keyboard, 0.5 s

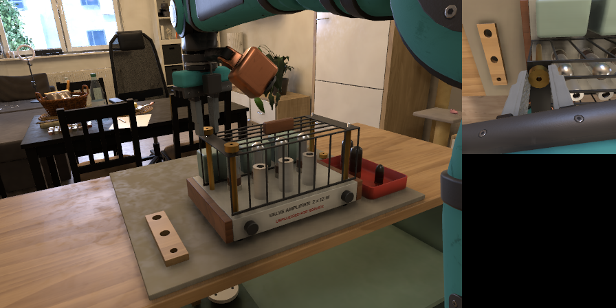R -62 184 663, 0 100 0, 80 0 59, 25. Camera 399, -2 35 94, 100 6 0

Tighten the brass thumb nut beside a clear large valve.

> q11 z15
